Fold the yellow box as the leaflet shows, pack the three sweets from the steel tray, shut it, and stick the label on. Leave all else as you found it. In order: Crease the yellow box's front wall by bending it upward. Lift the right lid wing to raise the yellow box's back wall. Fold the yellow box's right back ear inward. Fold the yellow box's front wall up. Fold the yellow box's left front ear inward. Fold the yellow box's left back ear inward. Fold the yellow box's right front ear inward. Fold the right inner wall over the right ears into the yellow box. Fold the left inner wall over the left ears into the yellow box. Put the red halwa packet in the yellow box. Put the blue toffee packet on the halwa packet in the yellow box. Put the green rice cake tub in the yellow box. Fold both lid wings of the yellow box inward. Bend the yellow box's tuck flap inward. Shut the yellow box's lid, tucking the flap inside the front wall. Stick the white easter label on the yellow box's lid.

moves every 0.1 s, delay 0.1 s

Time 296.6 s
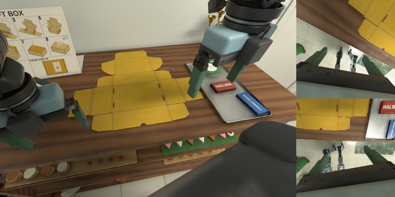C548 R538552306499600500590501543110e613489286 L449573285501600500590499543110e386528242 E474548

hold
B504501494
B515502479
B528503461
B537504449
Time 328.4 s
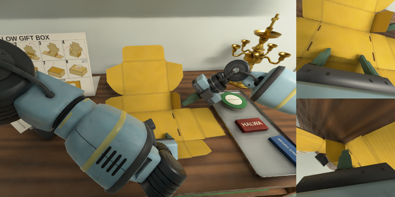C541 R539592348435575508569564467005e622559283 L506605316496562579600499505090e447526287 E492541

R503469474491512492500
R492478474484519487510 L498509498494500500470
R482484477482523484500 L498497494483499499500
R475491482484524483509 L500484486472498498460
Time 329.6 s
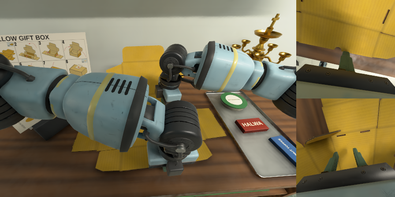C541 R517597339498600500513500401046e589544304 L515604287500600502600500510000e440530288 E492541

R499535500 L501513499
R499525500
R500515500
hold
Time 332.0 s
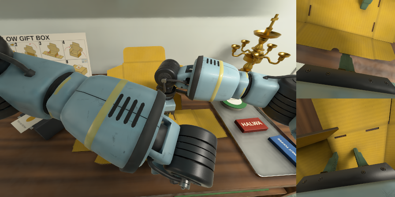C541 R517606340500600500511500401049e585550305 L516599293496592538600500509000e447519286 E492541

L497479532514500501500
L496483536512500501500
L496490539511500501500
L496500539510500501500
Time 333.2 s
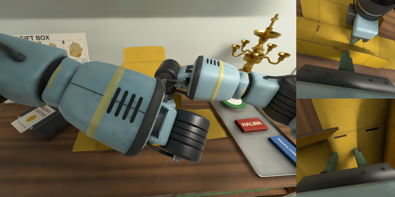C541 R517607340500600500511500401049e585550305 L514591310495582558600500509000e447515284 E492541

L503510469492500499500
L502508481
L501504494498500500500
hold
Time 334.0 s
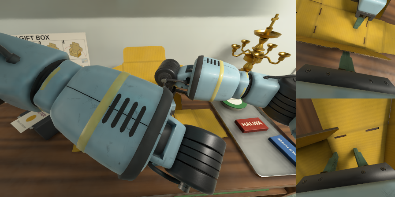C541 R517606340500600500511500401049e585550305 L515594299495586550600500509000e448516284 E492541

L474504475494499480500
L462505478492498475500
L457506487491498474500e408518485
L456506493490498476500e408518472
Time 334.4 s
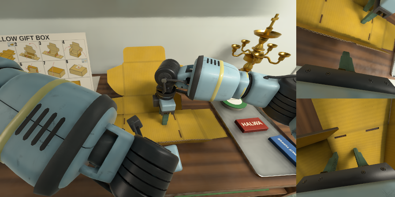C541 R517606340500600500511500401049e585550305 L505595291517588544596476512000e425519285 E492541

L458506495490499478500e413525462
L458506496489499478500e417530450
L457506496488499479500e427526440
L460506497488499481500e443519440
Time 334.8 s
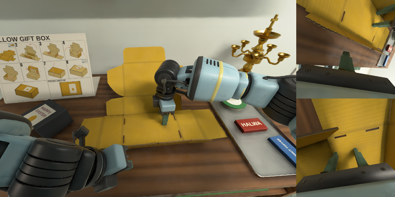C541 R517607340500600500511500401049e586551305 L484598288549582530580444521000e379533262 E492541

L466504500489500483500
L469503503490500485500e470518454
L476505511493500489500e483522471
L486509520e494515492
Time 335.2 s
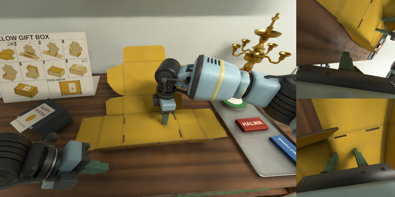C541 R517606340500600500511500401049e585550305 L469599288568571519564430532000e365540243 E492541

L494508519499500499500
hold
hold
L500500504
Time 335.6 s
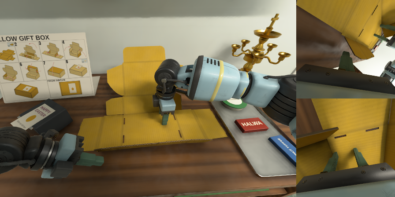C541 R517606340500600500511500401049e585550305 L467601293570569517562429533000e366542243 E492541

L498496515499501501500
L497491527499502501500
L498491533499505503500
L501493533499507504500
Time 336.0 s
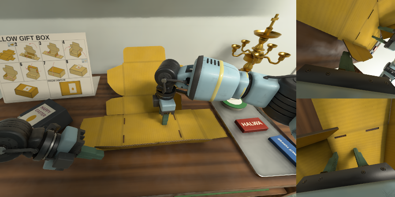C541 R517606340500600500511500401049e585550305 L466598300569570515564430532000e368541249 E492541

L509494531499508505500
L516495527500508505500
L524495520500509505500e528491533
L528496512500509505500e528489530
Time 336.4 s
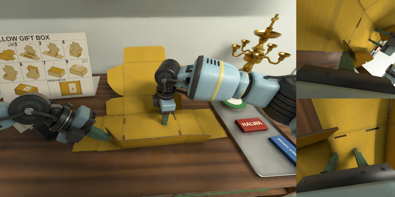C541 R517606340500600500511500401049e585550305 L470596311566575507572435525000e375541259 E492541

L531499504500509506500
L531503496500509506500
L530505490500509505500
L523508488500507504500
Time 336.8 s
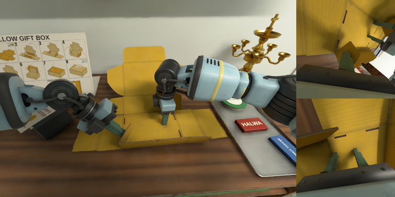C541 R517606340500600500511500401049e585550305 L484595312559581497581442513000e390536272 E492541

L497503501500499500500
L470495514500490494500
L454497511500486491500e462508467
L454503501500487491500e462507462
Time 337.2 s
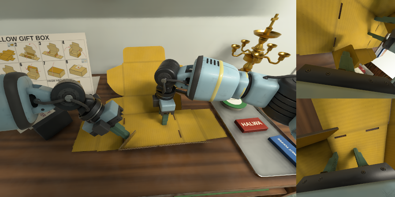C541 R516606340500600500511500401049e585550305 L482595312560580499579441515000e386537270 E492541

L472503498500492495500e477506475
L491502500
hold
hold
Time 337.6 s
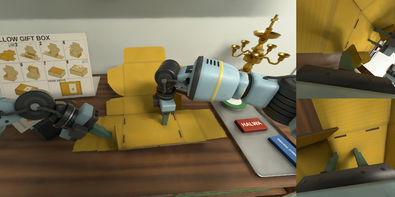C541 R517607340500600500511500401049e585550305 L470596312566575507572435524000e376540259 E492541

hold
hold
L490484508498497498500
L480467515497495495500
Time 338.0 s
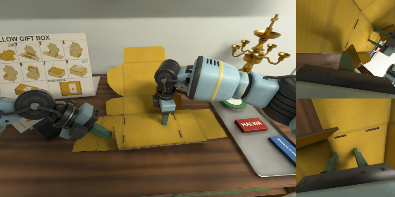C541 R517607340500600500511500401049e585550305 L470596312565575507572435524000e376540259 E492541

L476467525497494494500
L477477533497494495500
L479489541497494495500e506501508
L480498545497495495500
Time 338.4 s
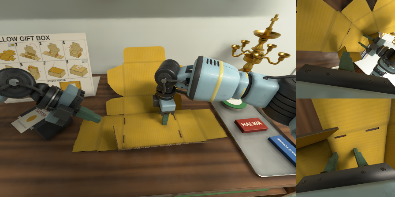C541 R517607340500600500511500401049e585550305 L459582323571570510564431534000e375539258 E492541

L481502547497495495500
L481503547497494494500
L482506547497494495500
L484511545497495495500
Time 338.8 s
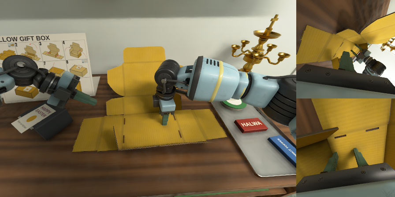C541 R517607340500600500511500401049e585550305 L451582343576564513555428542000e382545266 E492541

L492524536497496496500
L501538526498497498500e523518518
L513543518
L521539513
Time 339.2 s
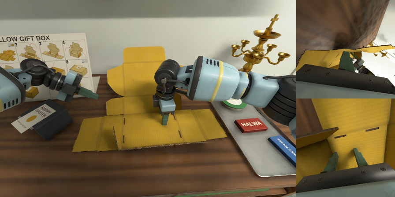C541 R517606340500600500511500401049e585550305 L449593356578561514549427547000e393552275 E492541

L526530508
L525520505
L515510503
hold
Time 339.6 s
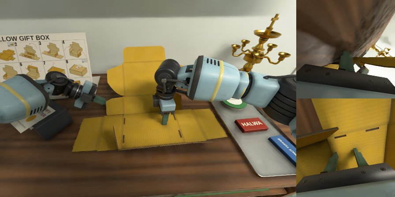C541 R517606340500600500511500401049e585550305 L460604359578561514549427547000e399557278 E492541

L500502502
hold
L500499500
L500490491500499501500
L501482481501498503500
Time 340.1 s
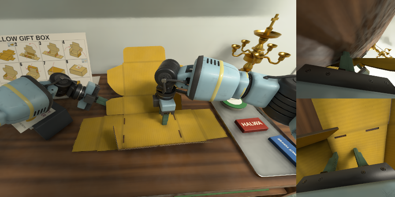C541 R517606340500600500511500401049e585550305 L460604358578561514549427547000e396556276 E492541

L503481475502497506500
L506484473503496510500e476466484
L512487475502495512500
L519489478502494512500
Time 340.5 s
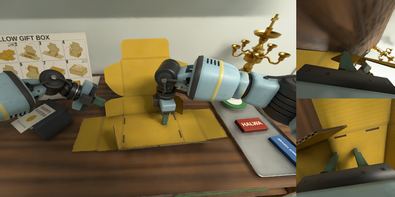C541 R517607340500600500511500401049e586550305 L462596347569569521555431547000e386542270 E492541

L526494485502494511500
L531497492503494509500
L533501503504494507500
L532504512505494504500e533475517
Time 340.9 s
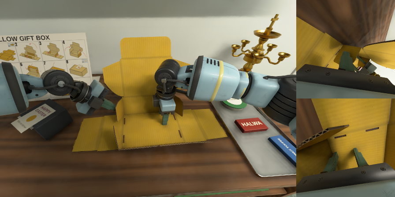C541 R517607340500600500511500401049e585550305 L474593341555577531560437550000e393528273 E492541

L529510518506494502500e534483517
L522512519506495501500e529491514
L498503503499500500500e500501500
L473491486492505499500
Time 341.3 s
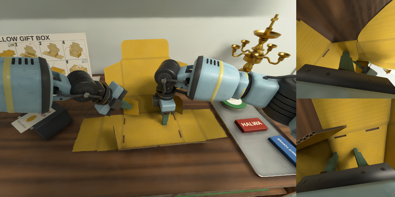C541 R517607340500600500511500401049e585550305 L484596347550576540559435549000e403523278 E492541

L457492485491509494500
L456499494493509491500
L470503500496506493500
L489502501
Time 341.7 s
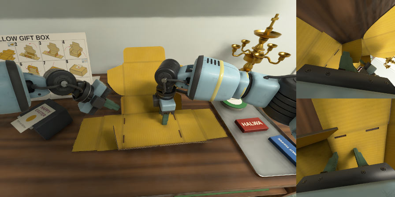C541 R517606340500600500511500401049e586550305 L467593342560575526559436549000e386535269 E492541

hold
hold
hold
hold
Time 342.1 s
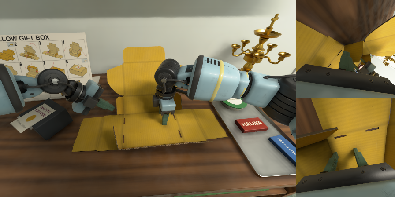C541 R517606340500600500511500401049e585550305 L466593342561575525559435549000e386535269 E492541

L500502502
hold
L500502502
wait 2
R504491497500500500490 L490486491498499501519
R509467494500500500480 L482471479496497502533
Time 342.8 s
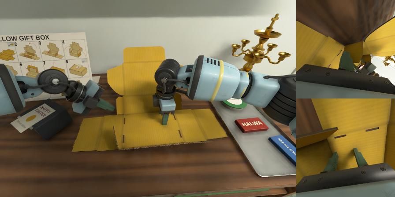C542 R517605338500600499511499401042e586549304 L465591340561575525559436550000e385534267 E492541

R510446493 L491466473489489505500e494461484
R511443489500498502491 L506472472481481510540
R516451485501489507500 L519479477479476513540
R522463478502479513491 L527488483480475513540e539460514
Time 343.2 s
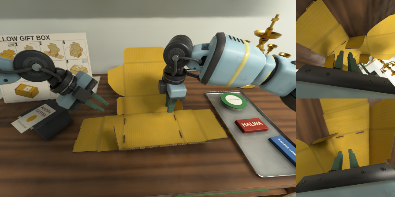C541 R523583334495600501518502402020e595540302 L466579329545587519550458576029e389516264 E492541

R527475469503473517500 L532496491482474513532e546477523
R531487462505471518490 L535505497483473514532e555486528
R533496460507471519500 L535515500485472515500
R533501460509472519500 L530522501488473516508
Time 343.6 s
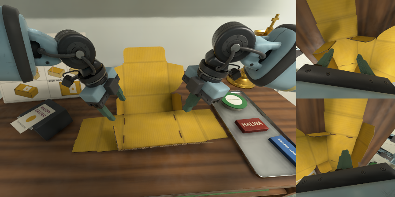C541 R535576319469595502553519418000e620544287 L480581326520598508520488597075e411507275 E492541

R532510460511473518500 L520531501491475515500e551511522
R529518461513474518500 L510539500493478513500
R525522465514476517500 L503542500496487507500
R524521468514478516500 L501541500499495502500
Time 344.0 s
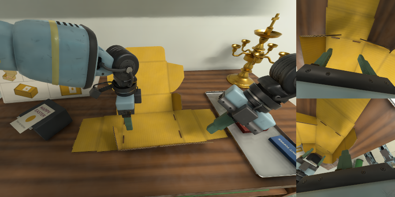C542 R548582302444583503570549449000e642548257 L486596326500600500491500600080e429513282 E492541

R516527478514480515500 L499536500
R505538492515483514500 L499529500
R496542503511488510500 L500518501
R492536510505494504500 L500509501
